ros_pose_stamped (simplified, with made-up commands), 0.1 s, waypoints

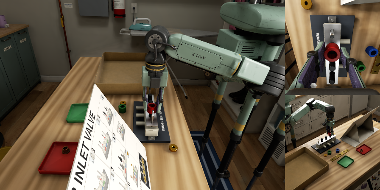R 575 283 995, 0 0 -100, 100 0 0, 33. Base. Camera 638 844 1383, -4 -85 -52, -100 2 4
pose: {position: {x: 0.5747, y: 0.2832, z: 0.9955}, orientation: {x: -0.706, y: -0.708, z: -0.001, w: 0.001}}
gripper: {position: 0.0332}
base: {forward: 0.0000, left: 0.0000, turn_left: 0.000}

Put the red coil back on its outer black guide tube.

pose: {position: {x: 0.5747, y: 0.2832, z: 0.9735}, orientation: {x: -0.707, y: -0.707, z: -0.001, w: 0.002}}
gripper: {position: 0.0283}
base: {forward: -0.0002, left: 0.0001, turn_left: 0.000}
